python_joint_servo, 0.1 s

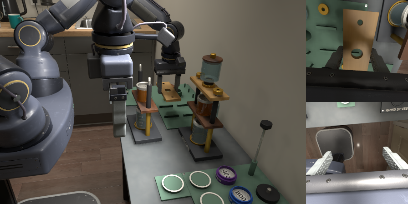R joints -46 -13 -48 118 -31 73 9, 303 -321 272, 0 0 -100, 0 -100 0, 110. L joints -2 53 21 82 -42 61 -48, 535 83 115, 0 0 -100, -100 0 0, 57. Torso joints 531. Base. Camera 276 -710 503, 22 86 -47, 97 -22 4
right.servo_j([-0.805, -0.232, -0.834, 2.060, -0.548, 1.280, 0.156])
right.gripper.move(0.110)
left.servo_j([-0.035, 0.918, 0.361, 1.438, -0.732, 1.060, -0.845])
left.gripper.move(0.057)
torso.move(0.531)
base.move(0.000, 0.000, 0.000)

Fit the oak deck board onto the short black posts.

left.servo_j([-0.095, 0.841, 0.389, 1.455, -0.686, 1.139, -0.801])
left.gripper.move(0.047)
